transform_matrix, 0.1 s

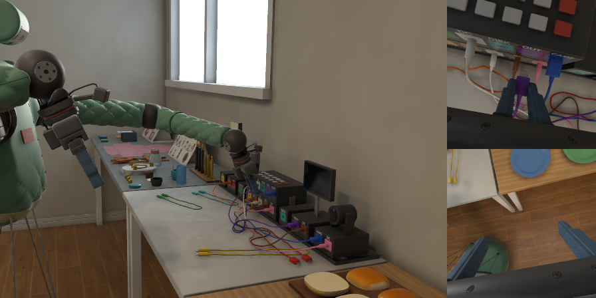R 394 -525 352, 41 8 -91, 20 -98 0, 110. L 894 175 119, 40 9 -91, 20 -98 -1, 19. Base. Camera 498 -1392 549, 17 97 -17, 99 -17 2
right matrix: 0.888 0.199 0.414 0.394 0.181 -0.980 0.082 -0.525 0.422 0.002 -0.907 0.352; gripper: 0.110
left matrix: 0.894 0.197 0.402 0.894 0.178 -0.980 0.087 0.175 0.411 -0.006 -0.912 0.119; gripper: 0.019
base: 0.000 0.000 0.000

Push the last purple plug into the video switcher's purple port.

right matrix: 0.889 0.199 0.413 0.394 0.181 -0.980 0.082 -0.525 0.421 0.002 -0.907 0.352
left matrix: 0.894 0.199 0.401 0.898 0.179 -0.980 0.087 0.175 0.410 -0.006 -0.912 0.118; gripper: 0.000
